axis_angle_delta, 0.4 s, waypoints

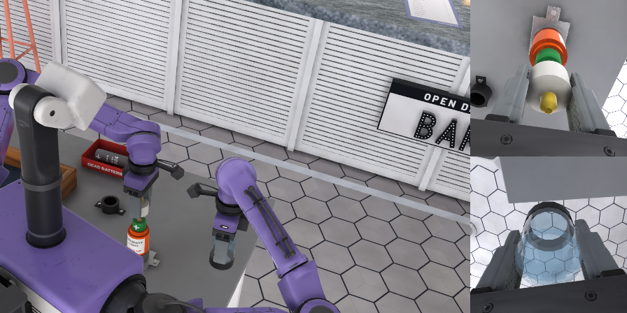R 395 -173 1040, 0 0 -100, 93 38 0, 56. L 406 88 1000, 0 0 -100, -96 -27 0, 42. Base. Camera -431 -626 1955, 72 40 -57, 56 -82 13

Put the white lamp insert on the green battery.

right position: 0.0 0.0 0.0; gripper: 4.6
left position: 0.0 0.0 -2.8; rotation: -0.51 -0.71 -0.48 0.1; gripper: 3.2
base: 0.0 0.0 0.0
